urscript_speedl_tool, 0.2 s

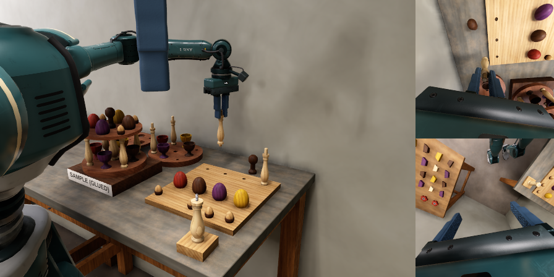R -47 37 308, 0 100 0, -13 0 99, 110. L 42 291 1085, 0 100 0, -79 0 -61, 18. Base. Camera 492, 0 33 94, 100 1 0

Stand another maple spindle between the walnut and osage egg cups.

speedl(in_tool([0.000, 0.000, 0.000, 0.00, 0.00, 0.00]), a=5) # right
rq_move(0) # right
speedl(in_tool([-0.219, -0.018, -0.041, 0.00, 0.00, 0.00]), a=5) # left
rq_move(233) # left
set_base([0.000, 0.000, 0.00])
